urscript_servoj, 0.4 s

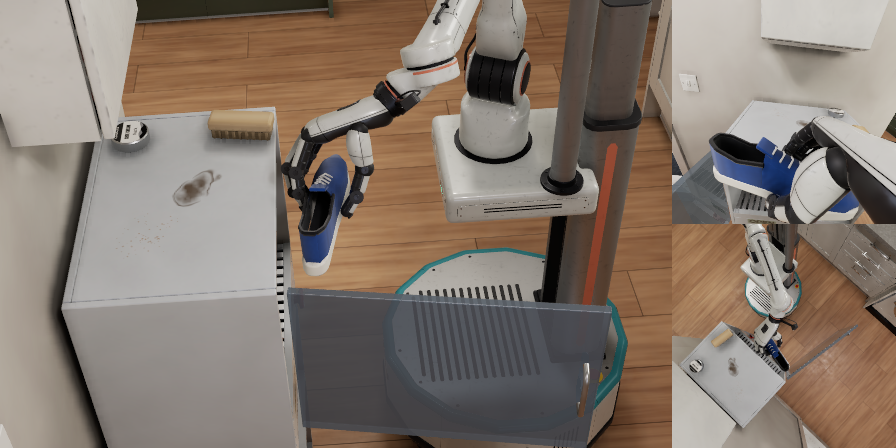R joints -64 -3 106 -66 57 96, 436 492 1179, 22 46 -86, 96 -24 12, 52, tips 21 26 176, 29 97 178, 6 102 178, -18 103 172, -39 126 155. Torso joints 488. Camera 417 1802 2332, 0 -74 -68, -100 5 -5
servoj([-1.1179, -0.0500, 1.8479, -1.1460, 1.0015, 1.6752])
rq_move(158)
set_thumb([0.021, 0.026, 0.176])
set_index([0.029, 0.097, 0.178])
set_middle([0.006, 0.102, 0.178])
set_ring([-0.018, 0.103, 0.172])
set_little([-0.039, 0.126, 0.155])
set_torso([0.488])

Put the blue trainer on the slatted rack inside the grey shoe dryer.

servoj([-1.1795, 0.0291, 1.9770, -1.3006, 1.0371, 1.9820])
rq_move(186)
set_thumb([0.022, 0.045, 0.173])
set_index([0.029, 0.086, 0.175])
set_middle([0.006, 0.098, 0.177])
set_ring([-0.018, 0.102, 0.172])
